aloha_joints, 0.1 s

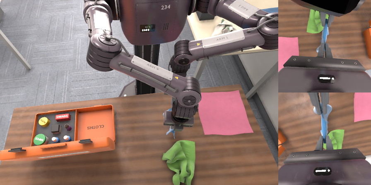R joints 102 -1 -113 72 -72 21 -5, 501 39 153, -6 1 -100, 20 98 -1, 9. L joints 102 26 -115 131 -68 -40 0, 414 57 156, 56 -12 -82, -20 -98 0, 4. Torso joints 763. Base. Camera 770 -135 939, -50 5 -86, 12 99 -2
[1.775, 0.454, -2.010, 2.289, -1.190, -0.693, 0.003, 0.03, 1.773, -0.017, -1.972, 1.259, -1.252, 0.365, -0.083, 0.08, 0.763, 0.000, 0.000, 0.000]

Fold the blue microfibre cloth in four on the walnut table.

[1.776, 0.457, -2.010, 2.289, -1.185, -0.691, -0.006, 0.05, 1.774, -0.013, -1.969, 1.265, -1.255, 0.365, -0.077, 0.04, 0.763, 0.000, 0.000, 0.000]
